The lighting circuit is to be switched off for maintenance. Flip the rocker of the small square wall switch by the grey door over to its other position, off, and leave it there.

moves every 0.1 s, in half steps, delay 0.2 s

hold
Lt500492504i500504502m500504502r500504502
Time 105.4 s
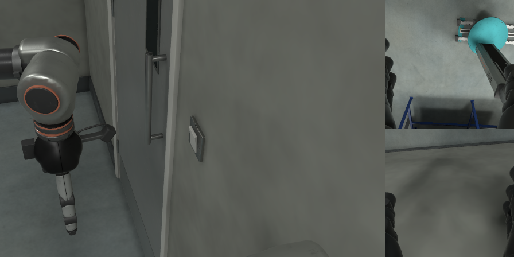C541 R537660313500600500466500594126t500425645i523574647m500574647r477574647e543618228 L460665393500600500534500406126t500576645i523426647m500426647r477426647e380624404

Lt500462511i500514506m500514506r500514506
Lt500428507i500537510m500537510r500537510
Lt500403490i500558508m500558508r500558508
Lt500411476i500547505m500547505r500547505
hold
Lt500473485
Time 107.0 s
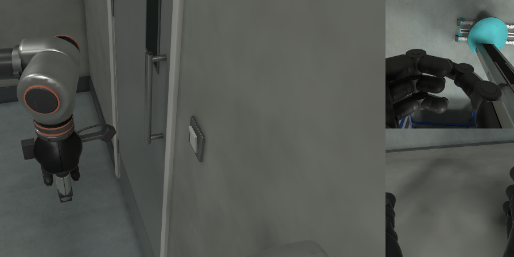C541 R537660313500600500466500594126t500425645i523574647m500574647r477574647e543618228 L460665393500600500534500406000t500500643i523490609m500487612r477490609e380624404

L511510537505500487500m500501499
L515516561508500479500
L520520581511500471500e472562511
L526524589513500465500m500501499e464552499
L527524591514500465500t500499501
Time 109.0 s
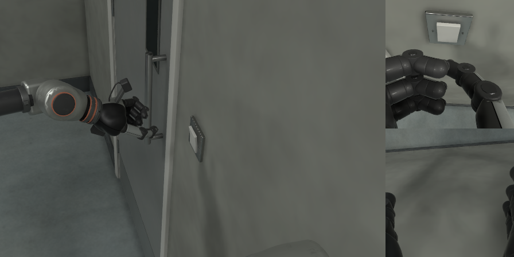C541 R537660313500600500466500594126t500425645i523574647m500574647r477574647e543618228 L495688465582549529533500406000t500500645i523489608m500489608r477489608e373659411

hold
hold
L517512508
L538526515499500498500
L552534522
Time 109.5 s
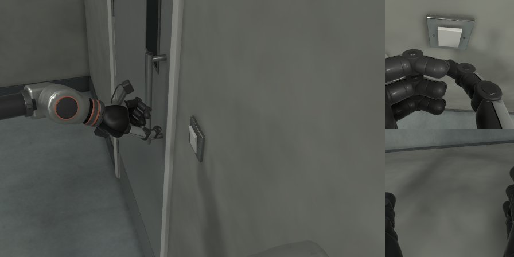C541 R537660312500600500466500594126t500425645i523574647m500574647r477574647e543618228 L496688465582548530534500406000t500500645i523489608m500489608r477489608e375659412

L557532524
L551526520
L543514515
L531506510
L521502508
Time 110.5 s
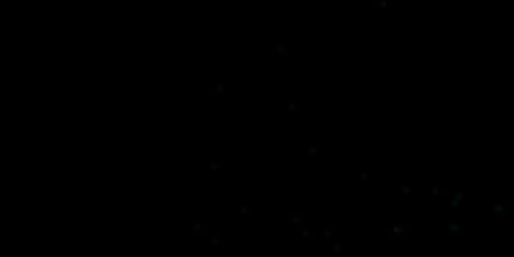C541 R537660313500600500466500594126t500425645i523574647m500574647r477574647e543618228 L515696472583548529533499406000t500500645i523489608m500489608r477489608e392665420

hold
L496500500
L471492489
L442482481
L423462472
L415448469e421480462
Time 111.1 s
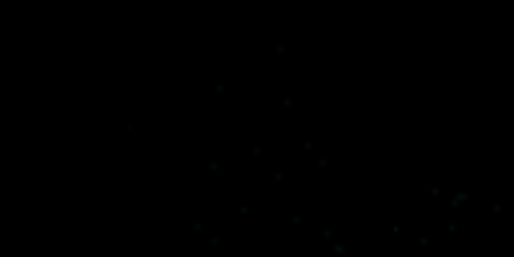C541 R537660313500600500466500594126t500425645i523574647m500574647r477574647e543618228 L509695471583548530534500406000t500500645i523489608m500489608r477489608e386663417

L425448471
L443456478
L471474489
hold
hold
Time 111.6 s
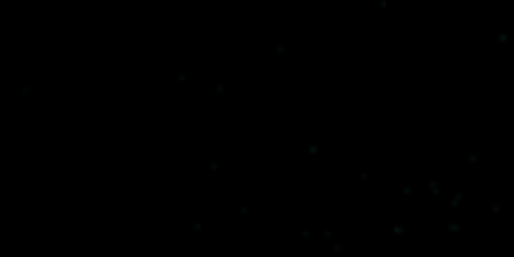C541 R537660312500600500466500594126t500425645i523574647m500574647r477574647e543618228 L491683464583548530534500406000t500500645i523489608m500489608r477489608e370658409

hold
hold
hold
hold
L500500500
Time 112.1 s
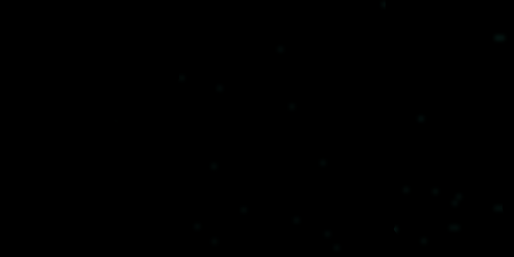C541 R537660312500600500466500594126t500425645i523574647m500574647r477574647e543618228 L492683464583548529534500406000t500500645i523489608m500489608r477489608e370658409

hold
hold
hold
hold
hold
hold
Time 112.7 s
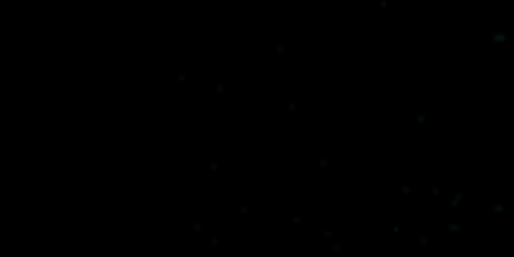C541 R537660313500600500466500594126t500425645i523574647m500574647r477574647e543618228 L492683464583548529534500406000t500500645i523489608m500489608r477489608e370658409

hold
hold
hold
hold
hold
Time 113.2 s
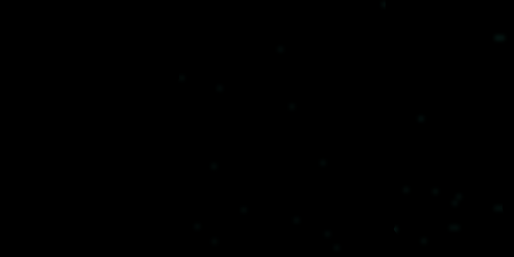C541 R537660313500600500466500594126t500425645i523574647m500574647r477574647e543618228 L492683464583548529534500406000t500500645i523489608m500489608r477489608e370658409

done
